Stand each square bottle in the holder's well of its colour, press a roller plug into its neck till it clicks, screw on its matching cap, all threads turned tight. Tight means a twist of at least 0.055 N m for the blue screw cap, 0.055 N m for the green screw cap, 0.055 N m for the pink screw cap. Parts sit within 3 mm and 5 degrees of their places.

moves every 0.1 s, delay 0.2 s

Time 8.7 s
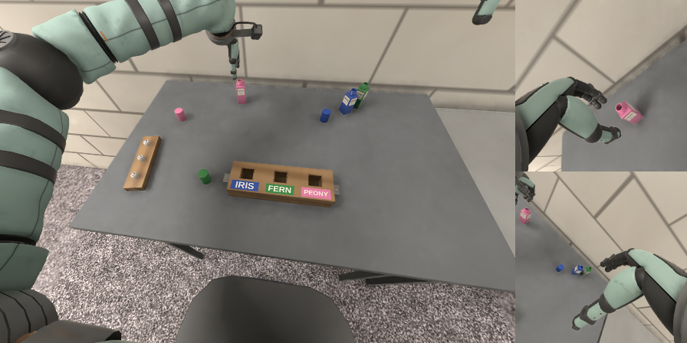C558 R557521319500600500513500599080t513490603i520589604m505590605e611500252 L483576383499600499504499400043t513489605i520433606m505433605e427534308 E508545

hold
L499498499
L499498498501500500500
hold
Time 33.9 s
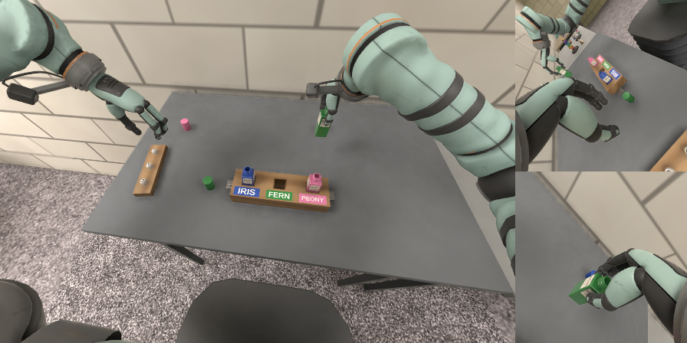C555 R540578340500600500511500599023t512522604i520557605m505557605e598564284 L441573325500600500401500514036t513485604i520437605m506436605e377535271 E508545

Re496494489 L500499499e502491501
R501498498e496494491 L501498499e502492501
R501498498e497494492 L501498499e502493501
Re498495494 Le502495501
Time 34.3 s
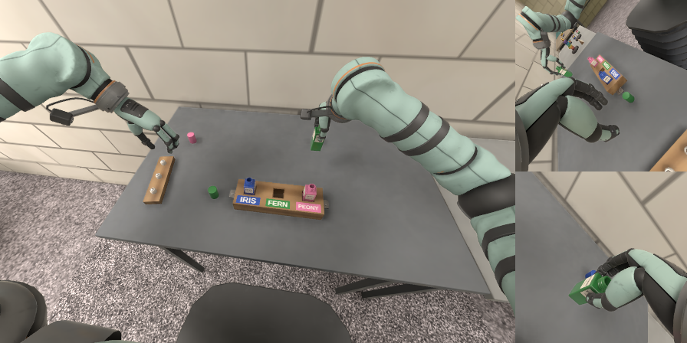C553 R541588345500600500512500599023t512522604i520557605m505557605e597571285 L442582329500600500401500514036t513485604i520437605m506436605e378540276 E508545

R501498499 L501497499
Re499499499 Le501499501
hold
hold
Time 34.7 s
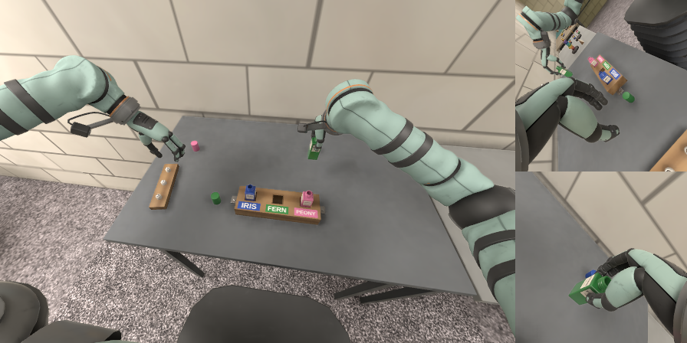C552 R541594348500600500512500599023t512522604i520557605m505557605e597575285 L442588332500600500401500514036t513485604i520437605m506436605e378543279 E508545

hold
hold
R493500491
R485503482
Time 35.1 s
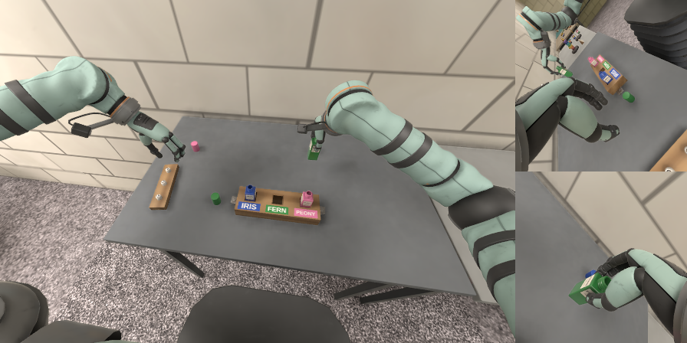C552 R541594348500600500512500599023t512522604i520557605m505557605e597575285 L442589332500600500401500514036t513485604i520437605m506436605e378544279 E508545

R478506474
R473508469500501500500
R470509467
R470509466
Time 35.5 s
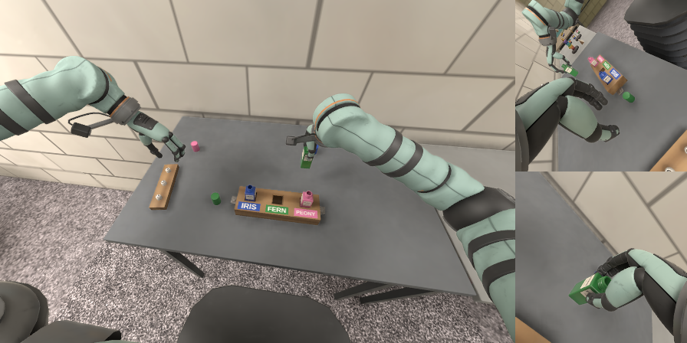C552 R532597338500600500512500599023t512522604i520557605m505557605e594577286 L442588332500600500401500514036t513485604i520437605m506436605e378543279 E508545

R470509466
R472509468499501500500
R478511474e482505504
R485510481
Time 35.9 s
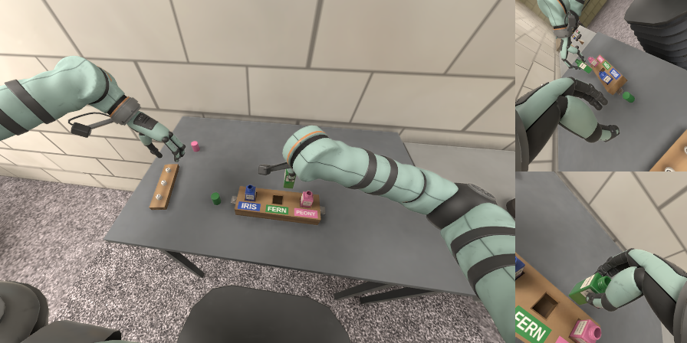C552 R519602324500600500513500599023t512522604i520557605m505557605e587578289 L442588333500600500401500514036t513485604i520437605m506436605e379543279 E508545

R492506489
hold
hold
hold
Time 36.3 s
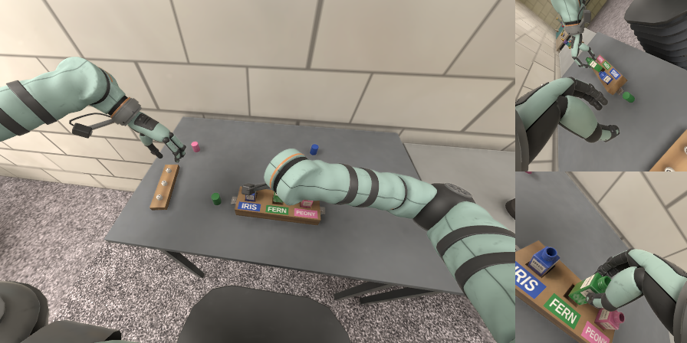C552 R514606319500600500513500599023t512522604i520557605m505557605e584580289 L442589333500600500401500514036t513485604i520437605m506436605e379544279 E508545

Rt502515496m500491496
R501498499
R501502500501501500500
R501506501
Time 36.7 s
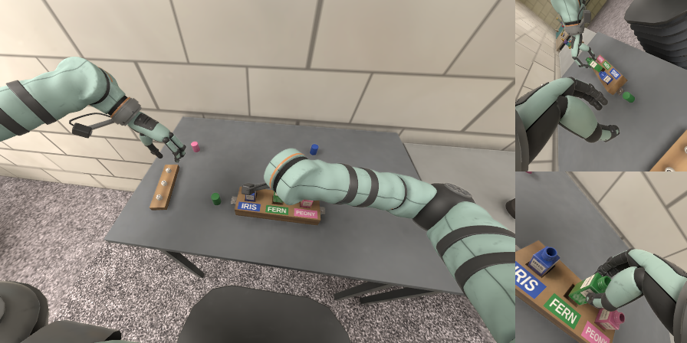C552 R514606319500600499513501599023t512522604i519557605m505557605e584580289 L442589333500600500401500514036t513485604i520437605m506436605e379544279 E508545

R501508500
R501509499
R500512498
R500514498
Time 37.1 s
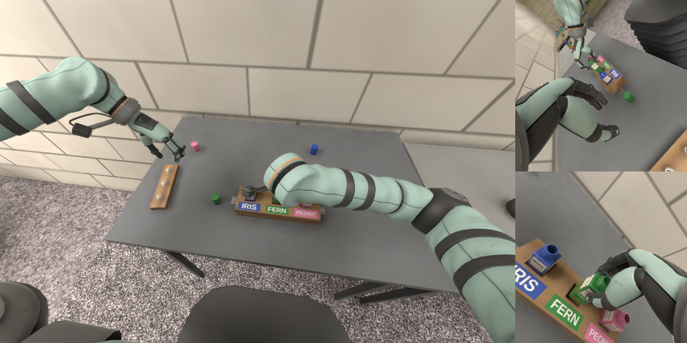C552 R514610320500600500514500599023t512522604i519557605m505557605e584583288 L442589333500600500401500514036t513485604i520437605m506436605e379544279 E508545

R501511498
R501507498t501511497i500494499m500494498
R501504499t500504499i500498499m500498499
Rt500499500i500501500m500501500
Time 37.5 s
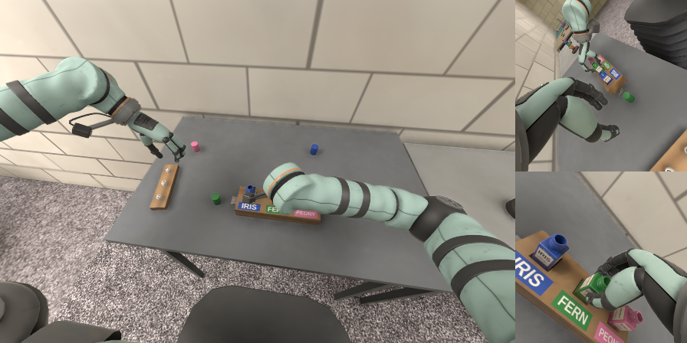C552 R514615320500600500514500599023t513521604i520557605m505557605e584586286 L442589333500600500401500514036t513485604i520437605m506436605e379544279 E508545

Rt500499500i500502500
R501499499t500499500i500502500m500502500
Rt500498500i500503500m500502500
Rt500495500i500505500m500505500
hold
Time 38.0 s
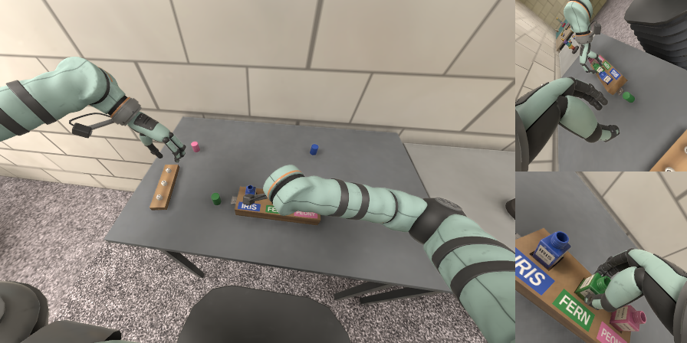C552 R514616320500600500514500599027t512519604i520559605m505559605e584587286 L442589333500600500401500514036t513485604i520437605m506436605e379544279 E508545

hold
R501484498m500502500 L496506496500492500500t500496500i500504500m500505500
R502469500t500498500i500502500m500502500 L490514494500483500500t500495500i500501500m500502500
R508465510501497500500 L484521491500475500500t500498500
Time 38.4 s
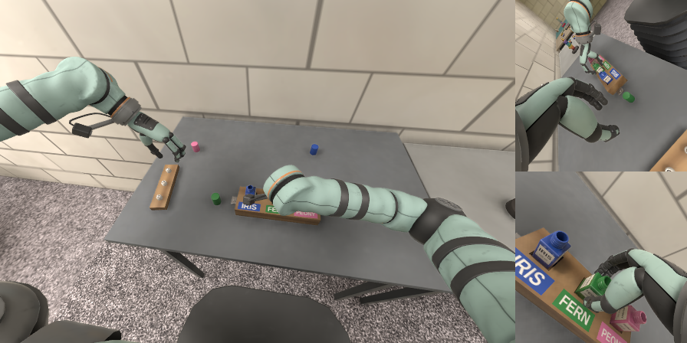C552 R514616320500600500514500599036t512515604i520564605m506563605e584586286 L442589333500600500401500512036t513485604i520437605m506436605e378543277 E508545

R515469521500493500500e513489501 L480527489500470500500t500499500i500500501m500501500
R523482531500490500500 L479530489501468500500t501493499i500504500m499504499
R529496538500488500500 L479530490501467500500t500501500i500501500m499500500
R531506541501487500500 L479530490500467500500t500494499i500503499m500503499
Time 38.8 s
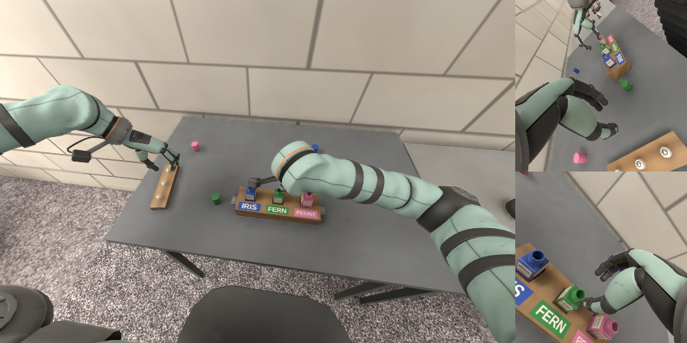C552 R519603327500600500507500600039t512513604i520565605m506565605e589581287 L434600329500600500404500472031t513482604i520438605m506439605e373538265 E508545

R530510541501486500500 L480529490500468500500t499502501i500501500m500500501
R529511541501486500500 L484524492501473500500i500501500
R528512540501487500500 L490517494501480500500t500503501
R529512540501487500500 L496509497500489500500i500499500
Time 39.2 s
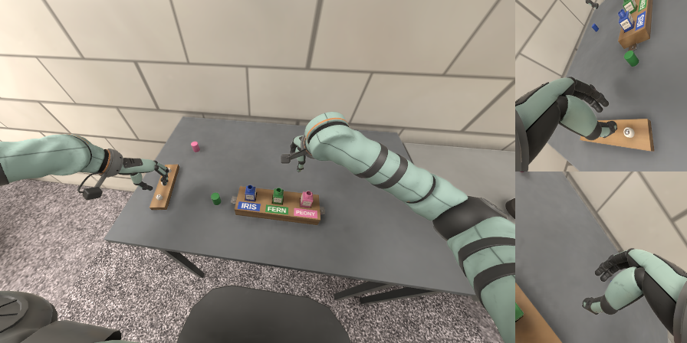C552 R531606345500600500487501599039t512513604i520565605m506565605e596582283 L425614325500600500428500430025t513479604i520441605m505441605e371533258 E508545

R529512540501487501500
R529513540501487501500
R528513539501487500500
R523513531501489499500 L500498499
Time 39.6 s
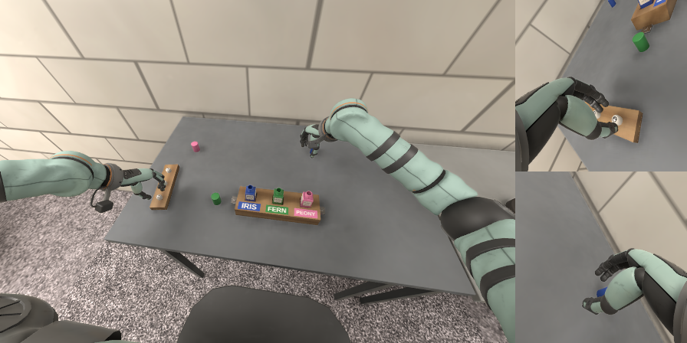C552 R544611363500600500467500595039t512513604i520565605m506565605e595580284 L423618324500600500439500421028t513481605i520440605m505440606e371534258 E508545

R517512522501491500500
R509507511
R503502502501499500500
hold
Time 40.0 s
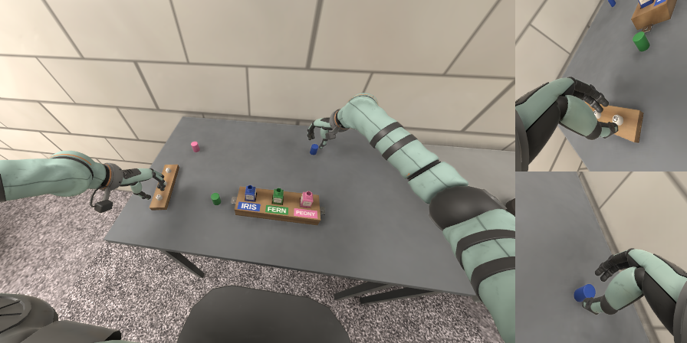C552 R552616375500600500454500589039t512513604i520565605m506565605e591578287 L423618324500600500439500421028t513481605i520440605m505440606e371533257 E508545

hold
L501506499
L501513499t500498500i500502500m500502500
R500499499 L500512499t500496499i500501500m500502499
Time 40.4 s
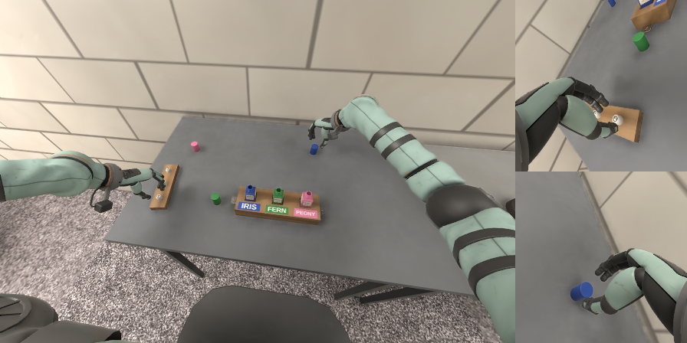C552 R553617376500600501453499588039t512513604i520565605m506565605e590578287 L423618324500600500438500421028t513481605i520440605m505440606e371533257 E508545

L500508499t501491498i500503499m500504498
L501505499t500495500i500504500m500505500
L501502498i500509500
Lt499499501i500508501m500503501
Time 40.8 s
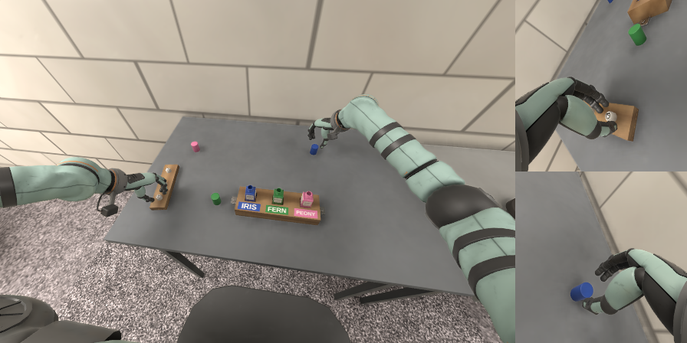C552 R553617376500600500453499588039t512513604i520565605m506565605e590578287 L423623324500600500438500421023t513477604i520442605m505443605e371537259 E508545

Lt500497500i500504500m500505500
Lt500496500i500503500m500505500
Lt500494498i500503499m500503499
L501497499t501489497i499506498m500504498
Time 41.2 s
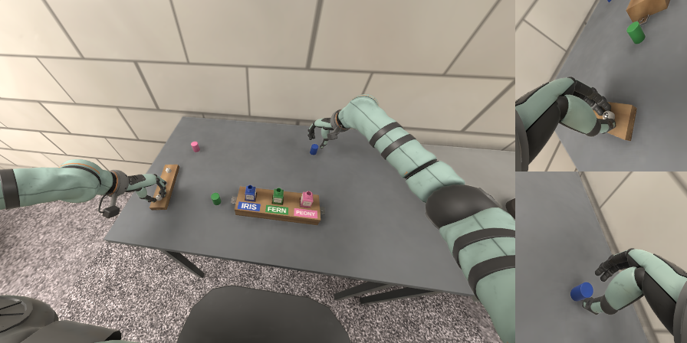C552 R553617376500600501453499588039t512513604i520565605m506565605e590578287 L423624324500600500438500421012t513474605i520449605m505448605e371538259 E508545

L502490499t501486495i499507498m500505497
L505482499
L516476498501501500500t501490497i499506498
L529473498500503500500
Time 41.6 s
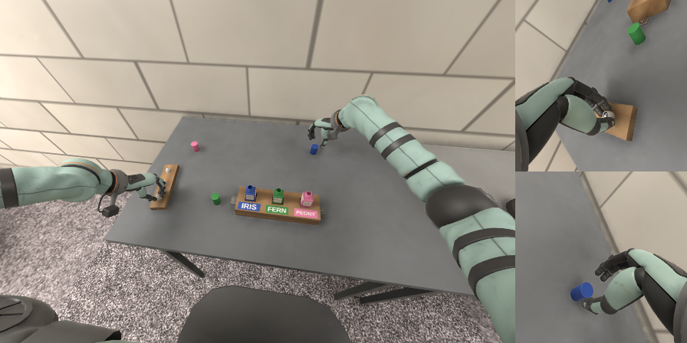C552 R553617376500600500453499588039t512513604i520565605m506565605e590578287 L423622324500600500439500421008t513471604i520451605m505449605e371536258 E508545

L541476498500504500500t501490497m500506498
L550481498500504500500t501488496i498506498
L552483498500505500500t501489496m500505498
L552483498500505500500t502488496m499506498e510524534
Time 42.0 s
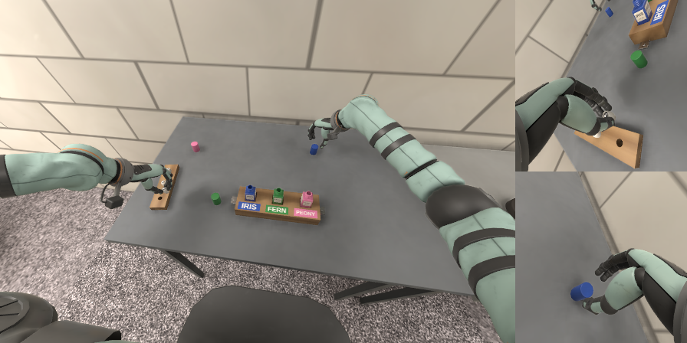C552 R553617376500600501453499588039t512513604i520565605m506565605e590578287 L434613324500600500436500423008t513471604i520451605m505450605e372536261 E508545

L553484497500505500500t502486495i499507497m499507497
L553484497500505499500i499508497
L553483497500505499500
L552484497501505500500
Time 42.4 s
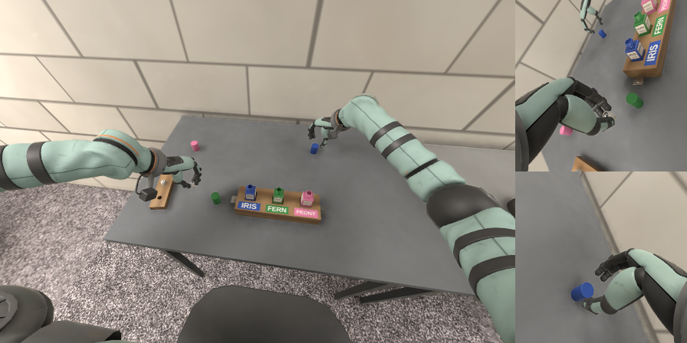C552 R553617376500600501453499588039t512513604i520565605m506565605e591578287 L460605323499600500430499429008t513471604i520451605m505450605e378549279 E508545

L553488498501505500500t501490497i499505499m500504498
L552493498500505500500
L543501498500504499500i498505498m500505498
L531507497500503499500t501488496i498506497
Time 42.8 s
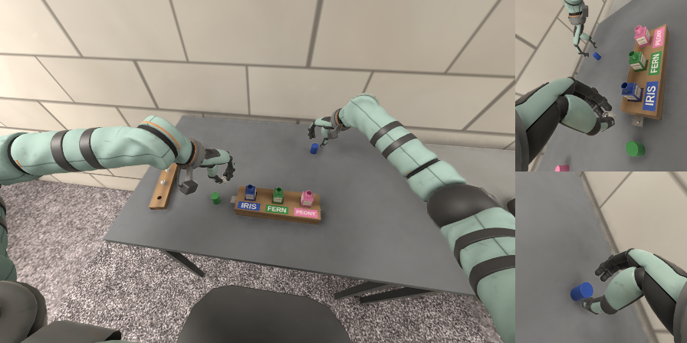C552 R553617376500600501453499588039t512513604i520565605m506565605e590578287 L483599322499600500425500434008t513471604i521451605m505450605e395556298 E508545

L516505497t501486495i498507497m500506497
L505501498t501490497i499505498m500504498
L500499499
hold
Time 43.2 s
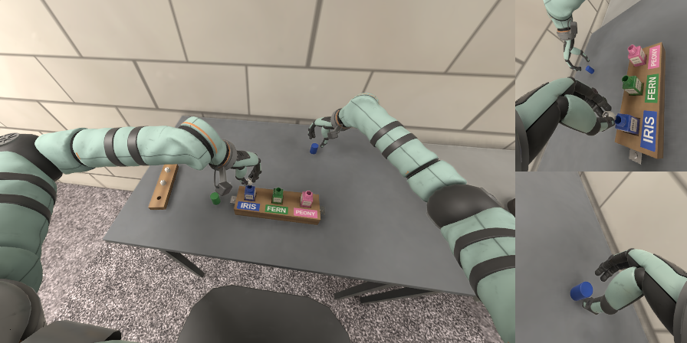C552 R552617375500600500453499588039t512513604i520565605m506565605e590578287 L494601322500600500422499437008t513471604i520451605m505450605e402560302 E508545

hold
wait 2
L499499499
hold
L500498499
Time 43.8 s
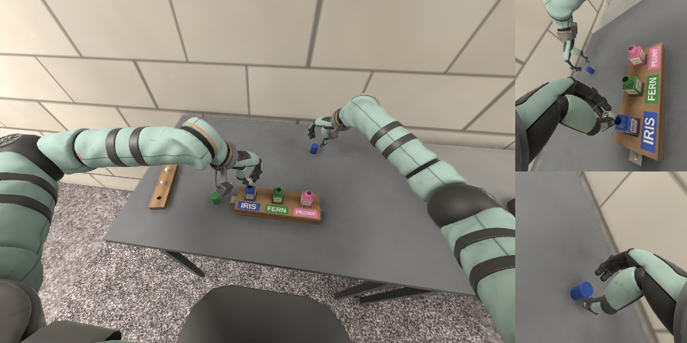C552 R552617375500600500453499588039t512513604i520565605m506565605e590578287 L494602322500600500422500437008t513471604i520451605m505450605e402560302 E508545

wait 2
L499499498
L499499497
L499501497
L500503498
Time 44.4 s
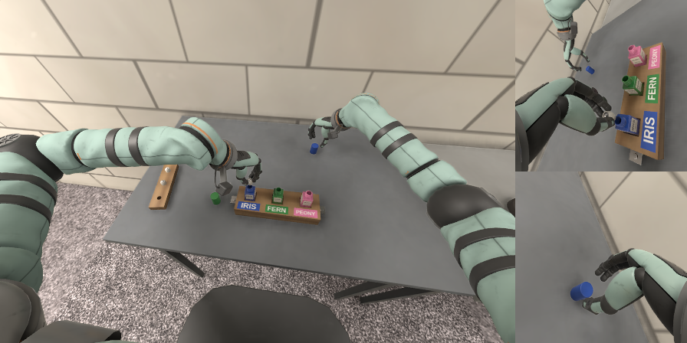C552 R553617375500600500453499588039t512513604i520565605m506565605e590578287 L494602322500600500422500437008t513471604i520451605m505450605e401560302 E508545

L500504499
L500504499
L501505499
L501506500
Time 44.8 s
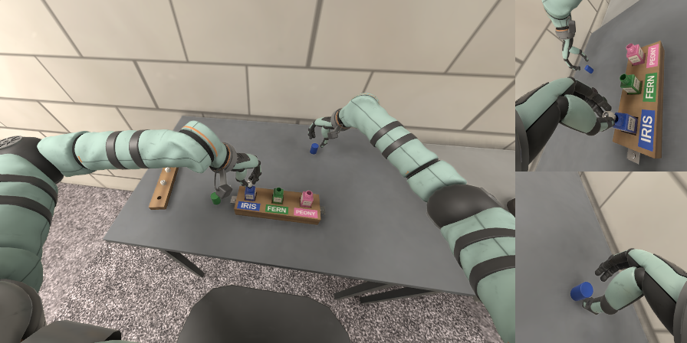C552 R553617376500600501453499588039t512513604i520565605m506565605e590578287 L494603322500600500422500437008t513471604i520451605m505450605e401561302 E508545

L500506500t501489496
L500507499t501487496i499506498m500505498
L500509500t501486495i499507498m500506498
L500509500t501485495
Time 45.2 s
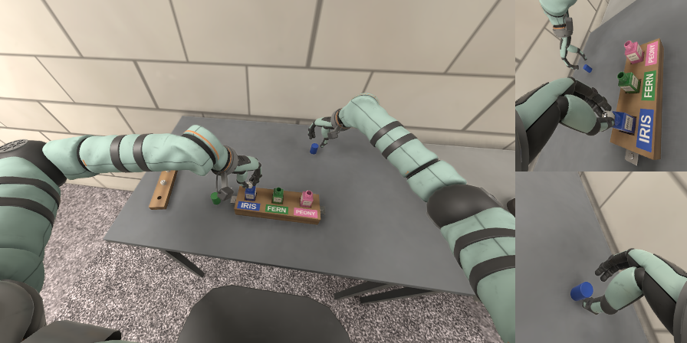C552 R553617376500600501453499588039t512513604i520565605m506565605e590578287 L494606322500600500422500437008t513472604i520451605m505450604e402563302 E508545

hold
L499506500t502485495
hold
hold
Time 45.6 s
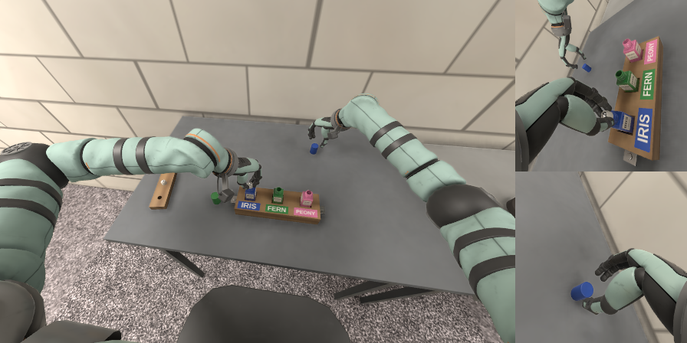C552 R553617376500600501453499588039t512513604i520565605m506565605e590578288 L494607323500600500422501437007t512471604i520452605m505450604e402564302 E508545

L499502499t501492498i499503499m500503499
L499499499t499500500i500501500m500501500
Lt500501500i500499500m500499500
L500500499t500502500i500499500m500498500
Lt500502500i500498500m500497500
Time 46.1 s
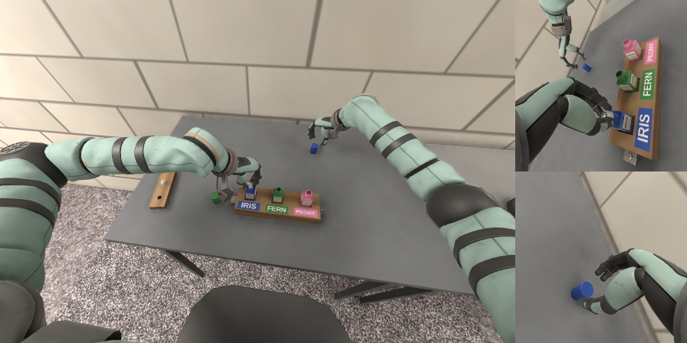C552 R552617376500600500453499588039t512513604i520565605m506565605e590578287 L494607322500600500422500437009t512472604i521451605m505450605e401564302 E508545

Lt500502500i500497500m500497500
Lt500505500i500492500m500494500
Lm500496500
hold
